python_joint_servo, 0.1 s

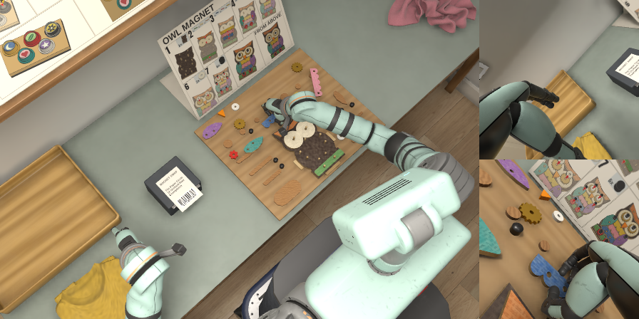R joints 24 30 -22 93 43 -82 52, 519 -236 7, -6 0 -100, 100 1 -6, 9, tips 14 24 90, 15 54 91, 5 37 61. L joints 24 57 13 133 108 -136 86, 401 335 290, 0 0 -100, -100 0 0, 81, tips 13 10 103, 18 -89 104, 3 -90 105. Torso joints 291. Base. Camera 76 344 1431, 27 -27 -93, -67 -74 2
right.servo_j([0.424, 0.516, -0.375, 1.617, 0.752, -1.429, 0.904])
right.gripper.move(0.009)
right.move_thumb(0.014, 0.024, 0.090)
right.move_index(0.015, 0.054, 0.091)
right.move_middle(0.005, 0.037, 0.061)
left.servo_j([0.412, 0.988, 0.225, 2.321, 1.889, -2.365, 1.494])
left.gripper.move(0.081)
left.move_thumb(0.013, 0.010, 0.103)
left.move_index(0.018, -0.089, 0.104)
left.move_middle(0.003, -0.090, 0.105)
torso.move(0.291)
base.move(0.000, 0.000, 0.000)

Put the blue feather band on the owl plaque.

right.servo_j([0.424, 0.517, -0.373, 1.627, 0.760, -1.446, 0.910])
right.gripper.move(0.006)
right.move_thumb(0.014, 0.025, 0.089)
right.move_index(0.014, 0.052, 0.090)
right.move_middle(0.005, 0.037, 0.058)
